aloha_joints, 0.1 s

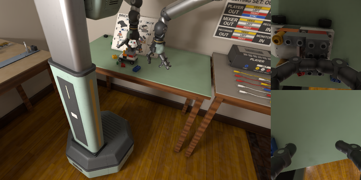R joints 84 50 -125 124 -58 -24 -112, 341 -244 815, 0 0 -100, -1 -100 0, 60, tips 0 -39 145, 23 99 132, 0 38 146, -23 103 129. L joints 81 4 -111 100 -70 -13 -73, 383 -36 838, 1 0 -100, 19 -98 1, 0, tips 0 9 127, 23 -101 131, 0 -5 128, -23 -103 129. Torso joints 797. Base. Camera -510 -574 1299, 68 37 -63, 52 -85 7
[1.419, 0.062, -1.941, 1.743, -1.216, -0.224, -1.280, 0.00, 0.000, 0.009, 0.127, 0.023, -0.101, 0.131, 0.000, -0.005, 0.128, -0.023, -0.103, 0.129, 1.465, 0.881, -2.176, 2.163, -1.005, -0.427, -1.949, 0.47, 0.000, -0.039, 0.145, 0.023, 0.099, 0.132, 0.000, 0.038, 0.146, -0.023, 0.103, 0.129, 0.797, 0.000, 0.000, 0.000]

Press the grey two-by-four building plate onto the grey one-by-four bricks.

[1.421, 0.059, -1.939, 1.746, -1.223, -0.218, -1.273, 0.00, 0.000, 0.008, 0.129, 0.023, -0.103, 0.129, 0.000, -0.005, 0.131, -0.023, -0.103, 0.129, 1.469, 0.882, -2.175, 2.166, -1.008, -0.425, -1.946, 0.47, 0.000, -0.040, 0.145, 0.023, 0.103, 0.128, 0.000, 0.038, 0.146, -0.023, 0.102, 0.130, 0.796, 0.000, 0.000, 0.000]
